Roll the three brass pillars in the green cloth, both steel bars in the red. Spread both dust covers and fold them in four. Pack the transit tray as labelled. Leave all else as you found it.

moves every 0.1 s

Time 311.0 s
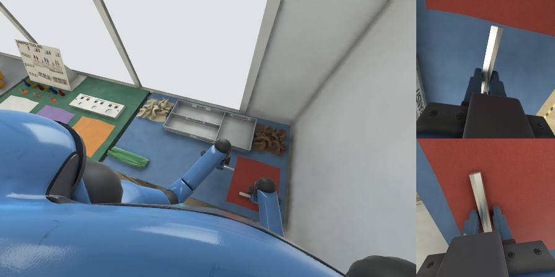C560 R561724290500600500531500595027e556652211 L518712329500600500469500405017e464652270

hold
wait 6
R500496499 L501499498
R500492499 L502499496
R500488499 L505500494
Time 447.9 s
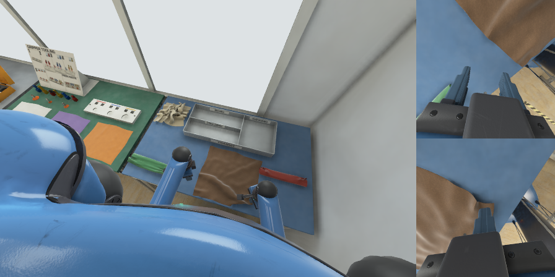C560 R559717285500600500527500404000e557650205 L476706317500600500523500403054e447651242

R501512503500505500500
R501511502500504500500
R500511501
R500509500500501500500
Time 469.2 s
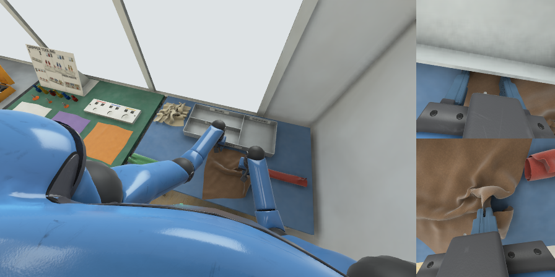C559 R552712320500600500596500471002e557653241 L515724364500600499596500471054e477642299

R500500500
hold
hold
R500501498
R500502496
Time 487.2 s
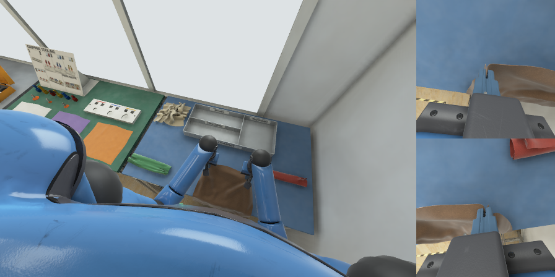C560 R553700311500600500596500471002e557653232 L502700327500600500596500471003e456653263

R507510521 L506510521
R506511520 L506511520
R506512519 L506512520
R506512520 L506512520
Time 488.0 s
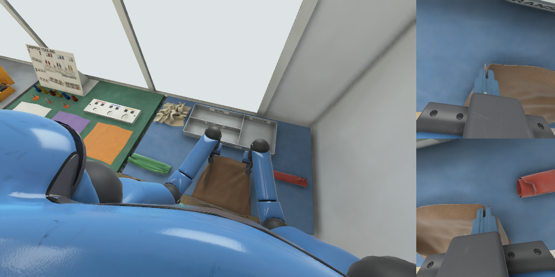C560 R558711329500600500596500471002e558651249 L508710345500600500596500471003e465651277

R506511519 L506511518
R505510517 L505510518
R505509516 L505510517
R505509516 L505509516
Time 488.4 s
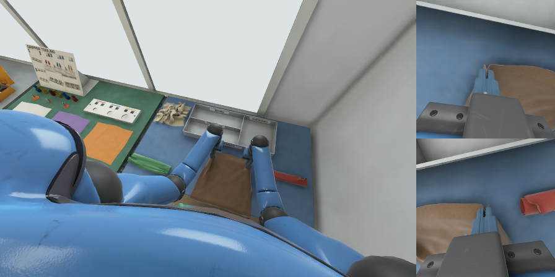C560 R561716337500600500596500471002e558649257 L510715353500600500596500471003e469649285

R505508515 L505508516
R505508514 L505508515
R504508514 L504508514
R504508514 L504507514
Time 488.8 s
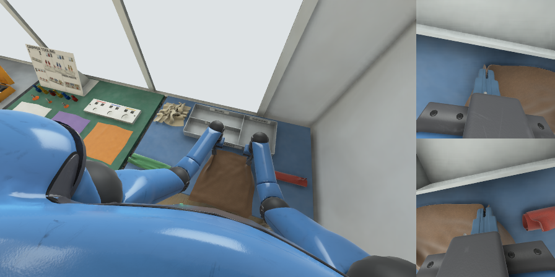C560 R563719343500600500596500471002e559646265 L512719359500600500596500471003e473646292

R504507513 L504506513
R503506511 L504506511
R502504509 L503505509
R502503508 L502503508
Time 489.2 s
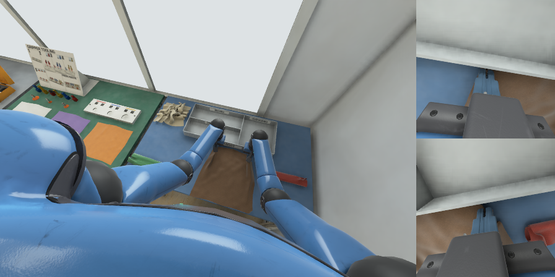C560 R564722348500600500596500471002e560643271 L514722365500600500596500471003e476643298

R501503505 L502502505
R501501503 L502502503
R500500502 L501502501
R500500501 L500500501
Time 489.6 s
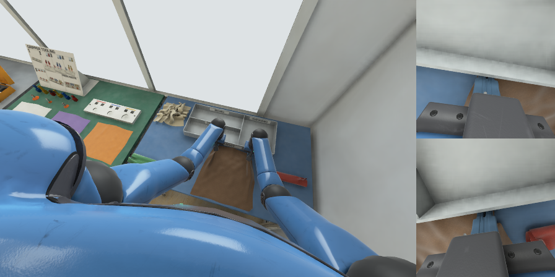C560 R565723350500600500596500471002e560642274 L515723366500600500596500471003e477641300

R500500500
hold
hold
R500501500 L500501499
R499502500 L500502499
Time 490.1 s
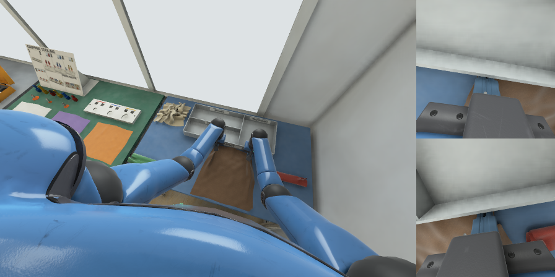C560 R565724350500600500596500471002e560642274 L515723367500600500596500471003e477641300

R499502500 L500503499
R500502500 L500504499
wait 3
R500501500
hold
L500501499
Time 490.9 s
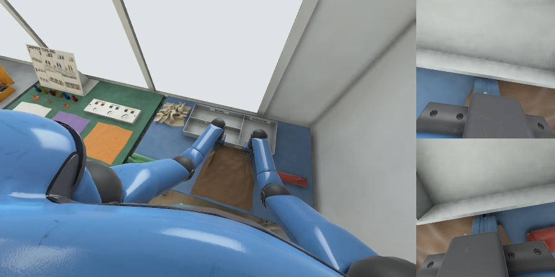C559 R564724351500600500596500471002e560641274 L515724367500600500596500471003e477641300

hold
hold
R500501500 L500501500
R501501500500500500511 L499501500500500500511
R504501499 L496501501
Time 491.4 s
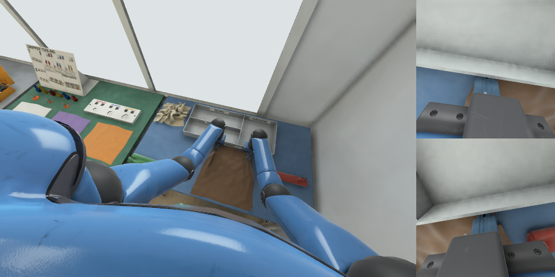C559 R565724351500600500596500471002e560641274 L515724366500600500596500471003e477641300

R506501498500500500519 L494501502500500500519
R506501498 L495501502
R505501498500500500527 L495501501500500500527
R504501499 L495500501
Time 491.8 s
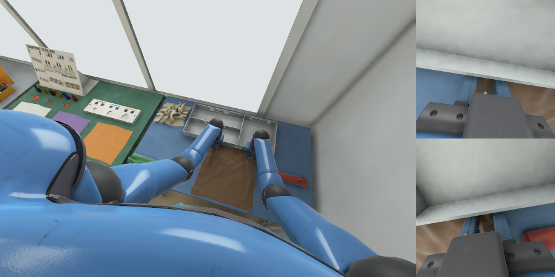C560 R567724350500600500596500471029e561642273 L512724367500600500596500471030e476642300

R504501498500500500509 L496500501500500500508
R505501498 L496500501
R505501498500500500508 L496499502500500500508
R505501498 L496500502
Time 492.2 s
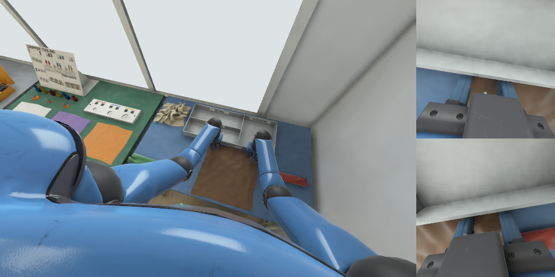C559 R569724349500600501596500471046e562642273 L510724368500600500596500471046e475642300

R504501498500500500508 L496500501500500500508
R504501499 L495500501
R504501499
R502500499
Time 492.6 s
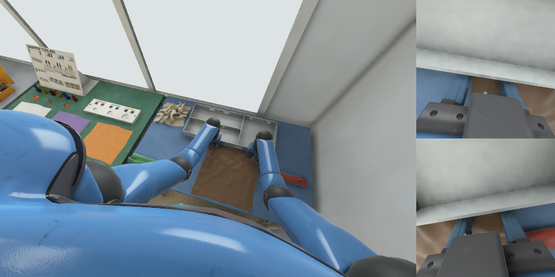C559 R571724349500600500596500471054e562642273 L509724368500600500596500471054e474642300

L500501500
R500501500
hold
R500501500
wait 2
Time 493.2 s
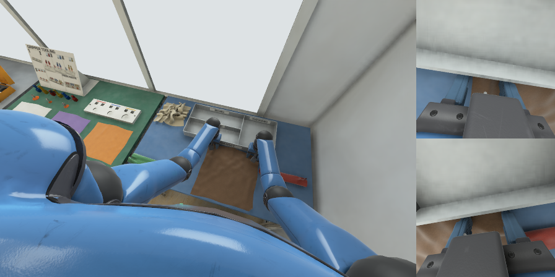C559 R571724349500600500596500471054e562642273 L509724368500600500596500471054e474642300

R500499500 L500498500
R500497500 L500495500
R500492500 L500491500
R500487500 L500488499
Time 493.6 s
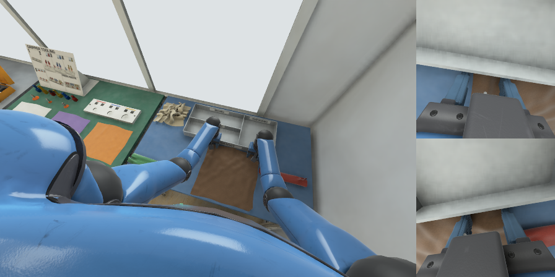C560 R570722348500600500596500471054e562643271 L509721368500600500596500471054e474642299

R500486500 L500487500
R500487499 L500487500
R500490500 L499490500
R500494500 L500494500
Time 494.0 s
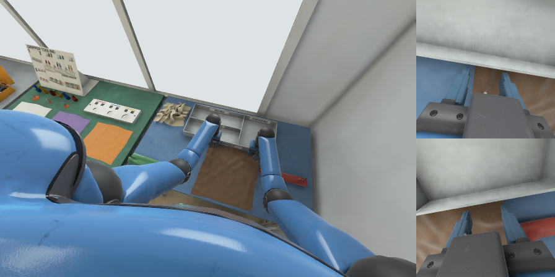C559 R571717349500600501596500471054e562643270 L509717368500600500596500471054e473643298

hold
hold
hold
R500500500 L500501499
R500502501 L502502499
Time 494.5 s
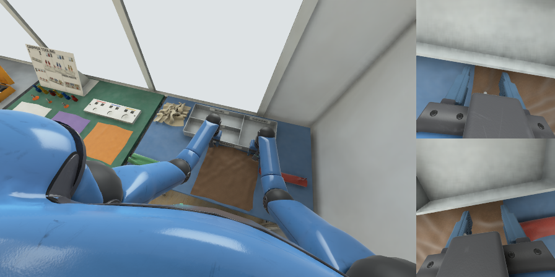C560 R571717349500600500596500471054e562643270 L509717368500600500596500471054e473643298

R500504502 L504504499
R499506502 L505506499
R499508503 L506508499
R500508503 L506508499
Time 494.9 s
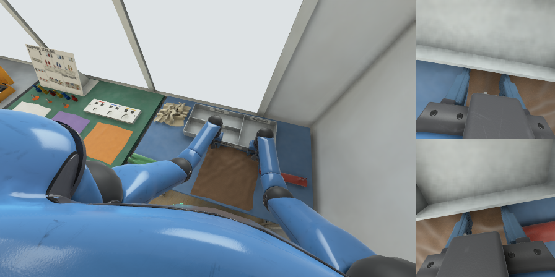C560 R570720350500600500596500471054e562642272 L511720368500600500596500471054e474642299

R500507502 L505508499
R500507501 L504508499
R499507500 L503507499
R499506500 L501506499
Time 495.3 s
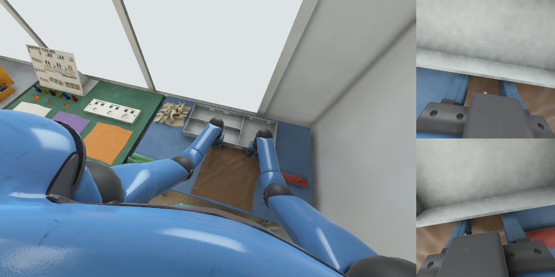C560 R570724350500600500596500471054e562641274 L513723367500600500596500471054e476641300

R500504500 L500504500
R500502501 L500502500
hold
hold
hold
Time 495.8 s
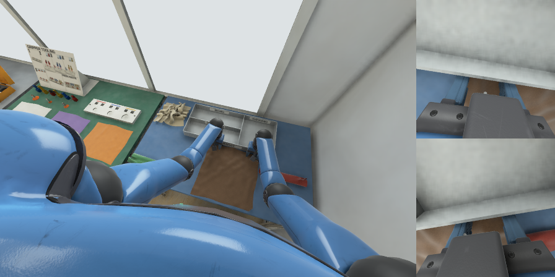C560 R570724351500600500596500471054e562641275 L513724367500600500596500471054e476641300

R500501499 L500501500
R500503499 L500502500
R500504500
R500505499 L500502500
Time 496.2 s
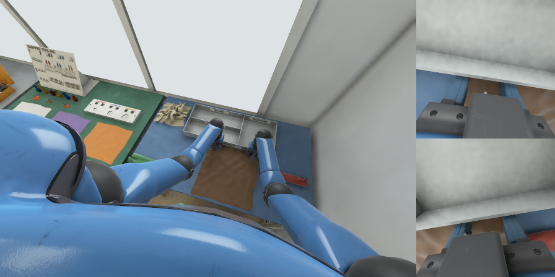C559 R570725351500600501596500471054e562641275 L513725368500600500596500471054e477641301

hold
L500503500
hold
L500504500
R500505500499500500495 L501504500500500500495
R498505500 L502503500
R497505500500500500490 L503503499499500500490
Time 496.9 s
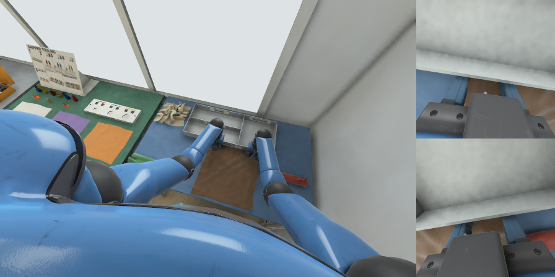C559 R570725351500600500596500471049e562640276 L513725368500600501596500471054e477641302

R498505500 L503504499
R498505500500500500495 L503504499500500500490
R497505500 L503504498
R497505500499500500495 L503503498499500500496
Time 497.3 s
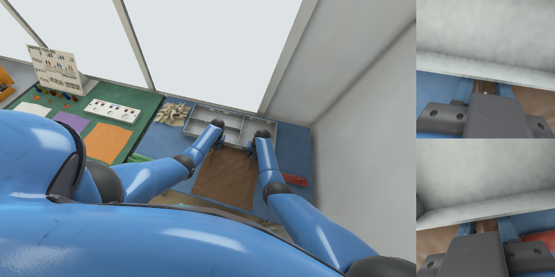C559 R569725352501600501596500471039e562641276 L514725368500600501596500471038e477641302

R497505500 L503504499
R497505500500500500495 L503504499500500500495
R496505500 L503504498
R497505500500500500495 L502504498500500500495
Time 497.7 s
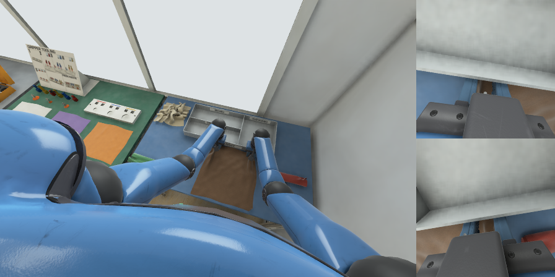C559 R568725352501600501596500471029e561640276 L516725367500600500596500471029e478640302

R497504500 L502504499
R497505500499500501495 L503504499499500500495
R497505500 L503504498
R497504500500500500494 L503504498500500500494
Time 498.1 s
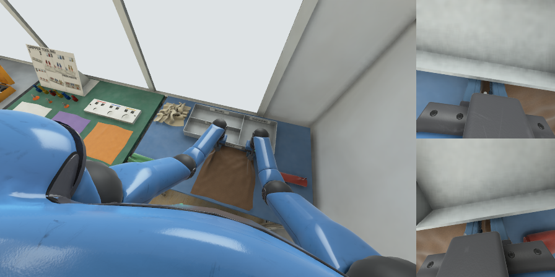C559 R567725352500600500596500471020e561640277 L517725367500600500596500471020e479640302

R496504500 L503504498
R496505501500500500493 L503504498499500500493
R495505501499500500493 L505504498499500500493
R495505501499500500495 L505504498
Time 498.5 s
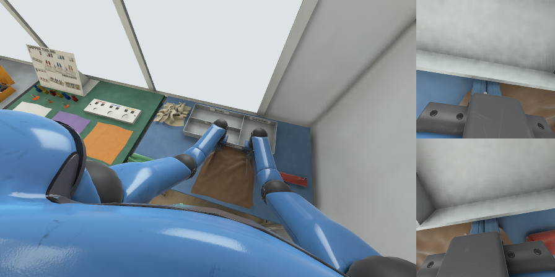C559 R565725353501600500596499471005e560640278 L519725366500600500596500471006e479640302

hold
hold
R499504499
hold
hold
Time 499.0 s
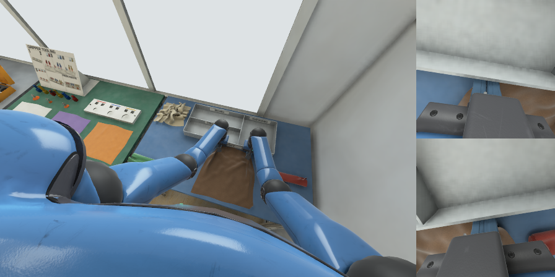C559 R564724353501600500596499471003e560640278 L519725366500600500596500471006e480640302

hold
R500503499 L500503500
R500502499 L500502499
R500500499 L500500499
R499498498 L500497498
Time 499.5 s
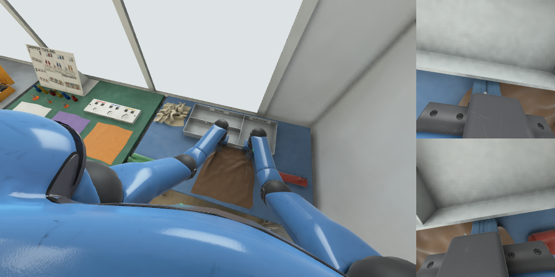C560 R564724352500600500596500471003e560640277 L519724365500600500596500471005e479640301

R499494497501500500500 L499493497501499499495
R499490495 L498490495
R498488491502500500500 L497488492502500499500
R497487489503500499500 L497487490504500499500
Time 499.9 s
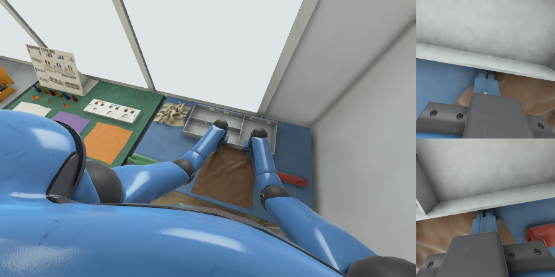C560 R563721350500600502596500471003e559643271 L518720363501600502596499471003e476643296

R497487488504500498500 L496487488505500499500
R497486487505500498500 L495486487505500499500
R497486486505500499500 L495486487504500499500
R497486487505500499500 L496486487505500498500
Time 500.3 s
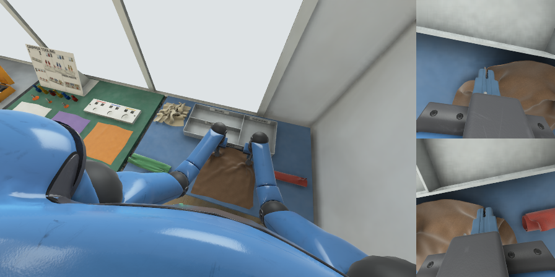C560 R562714345503600509596500471003e558648260 L516714358503600509596500472003e471648286

R497486487505500498500 L496486487505500498500
R497486487505500498500 L495486487505500499500
R497486487504500499500 L495486487504500499500
R497486486504500499500 L495486487504500499500
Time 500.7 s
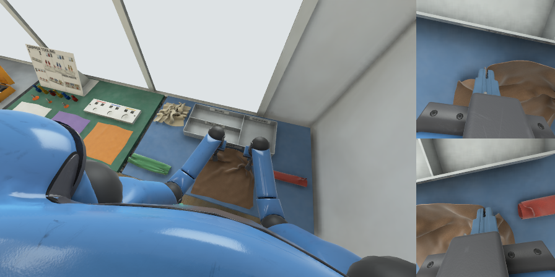C560 R561708339505598516596500471003e558651249 L514708352505598517596500471003e466651277

R497486486505500499500 L496486487505500499500
R496486487505500498500 L496486487505500499500
R496486487505500498500 L496486487505500498500
R496487487504500499500 L496487487504500498500
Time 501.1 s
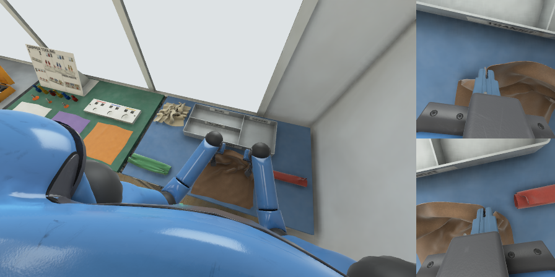C560 R559702333508597524596500471003e557653239 L512701347507597524596500471003e460653269

R497488489504500499500 L496488488504500499500
R498490491503500499500 L496490491503500499500
R498493493502500499500 L498493494502500499500
R499496496 L499496496
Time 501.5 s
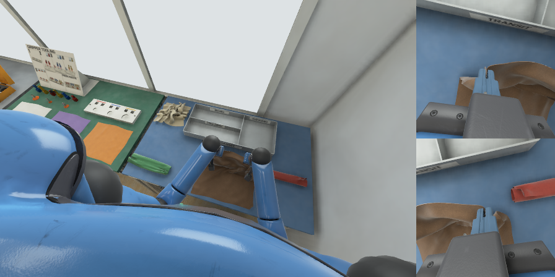C559 R558697329509595529596500471003e557653233 L511697343509595529596499471003e457653264

R500498499501500500500 L499499498501500500500
R500500499
L500500500
R500500500
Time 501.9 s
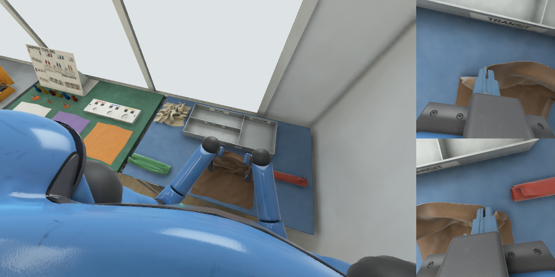C560 R558697328509595529596500471003e557653232 L511697342509595530596500471003e456653263

hold
hold
R500498498501500499500 L500498499502500500500
R499497496504500499500 L499496497504500499500
R498494493507500498500 L498493493507500498500
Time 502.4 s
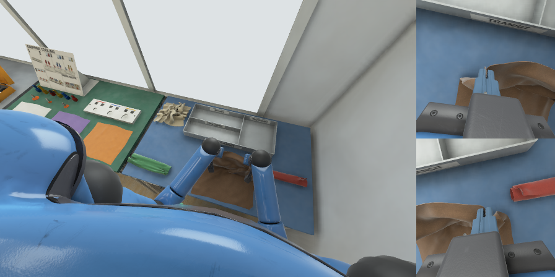C560 R558696327510594532596500471003e557653229 L511696341510594532596500472003e455653261

R497491491510499497500 L497491490510500497500
R497489490512499497500 L496490490511500496500
R497490489511500497500 L496490491511500497500
R498493492508500497500 L498493493508500498500
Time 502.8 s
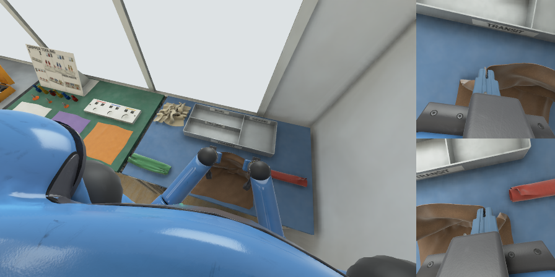C559 R557692323514588546596500471003e559653218 L509692338514587546596500472003e447653253

R499496496505500498500 L499496496505500498500
L500498499
R500500500501500500500
hold
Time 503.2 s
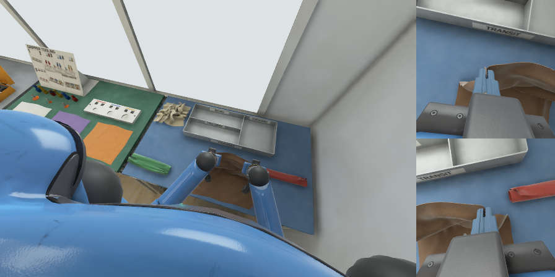C560 R556691322515585550596500471003e560652214 L509691336515585550596499472003e444652250

hold
hold
hold
hold
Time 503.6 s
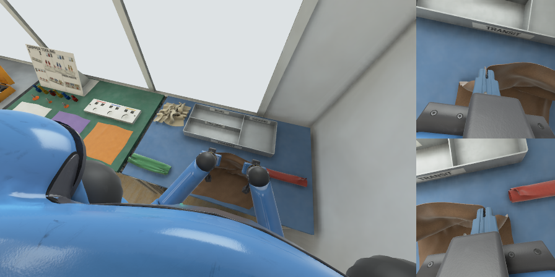C559 R556691322515585551596500471003e560652214 L509691336515585550596500472003e444652250

hold
B495500500
B482500500
L499499498501500500500 B467500500
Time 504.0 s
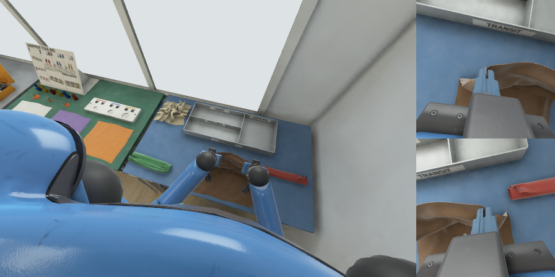C560 R556692320515585550596500471003e559652213 L509691335515586550596500472003e444652249

B460500500
B464500500
B476500500
hold
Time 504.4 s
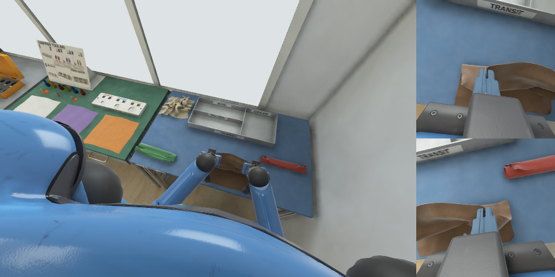C559 R557690324516584552596500471003e561653219 L510690338516584552596500472003e446653255

hold
hold
hold
hold
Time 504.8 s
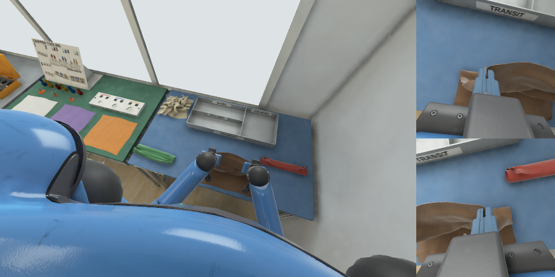C560 R556692321515585550596500471003e559652211 L509691335515585550596500472003e443652247

hold
hold
hold
hold
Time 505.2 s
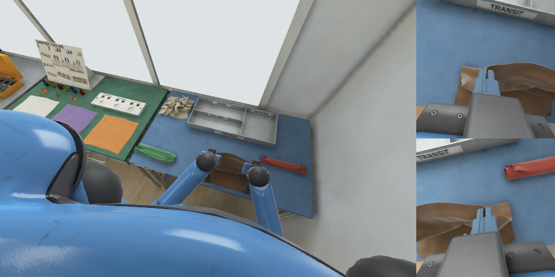C559 R557691322515585551596500471003e560652215 L509690337515585551596500472003e445652251

hold
B500500500
hold
hold
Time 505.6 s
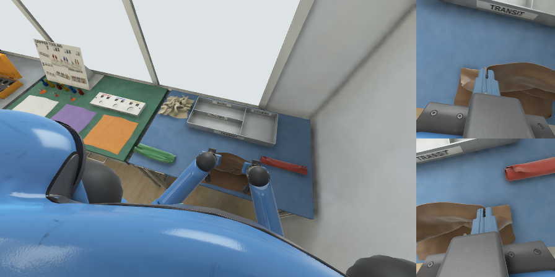C560 R556691322515585551596500471003e560652214 L509691336515585551596500472003e444652250

hold
hold
hold
hold
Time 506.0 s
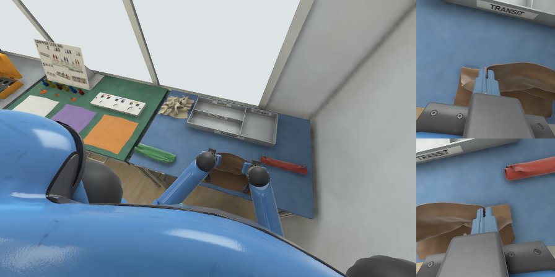C560 R556691322515585551596500471003e560652214 L509691336515585551596500472003e444652250

hold
hold
hold
R500501498501500500500 L499501498501500500500
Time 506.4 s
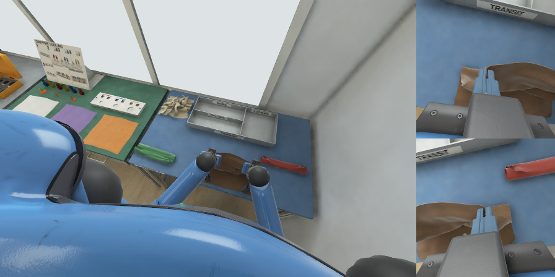C559 R556691322515585551596500471003e560652214 L509691336515585551596500472003e444652250

R499502498502500499500 L499503498502500500500
R499504496503500499500 L499504496503500499500
R498507493504500499500 L498506493504500498500
R497508491506500498500 L497508491506500498500
